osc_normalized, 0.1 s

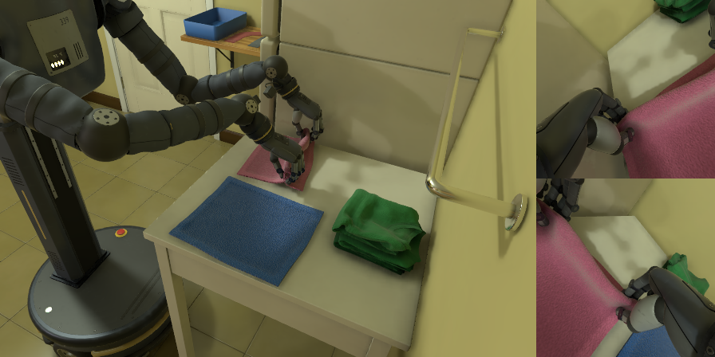R 633 120 834, 4 1 -100, 95 29 4, 3, tips 16 38 123, 22 56 125, 4 57 125, -12 52 122, -28 54 109. L 632 312 839, 4 0 -100, -100 -1 -4, 6, tips 15 -40 122, 20 -61 124, 4 -61 125, -12 -58 122, -27 -60 109. Base. Camera 833 -635 1422, -25 75 -61, 94 34 4

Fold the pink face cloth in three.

[-0.016, -0.003, 0.035, 0.009, -0.023, -0.006, 1.00, 0.000, 0.000, 0.000, 0.000, 0.000, 0.000, 0.000, 0.000, 0.000, 0.000, -0.006, 0.000, 0.000, 0.000, 0.000, -0.013, 0.002, 0.028, 0.003, -0.033, 0.007, 1.00, 0.000, 0.000, 0.000, 0.000, 0.000, 0.000, 0.000, 0.000, 0.000, 0.000, 0.000, 0.000, 0.000, 0.000, 0.000, 0.000, 0.000, 0.000]
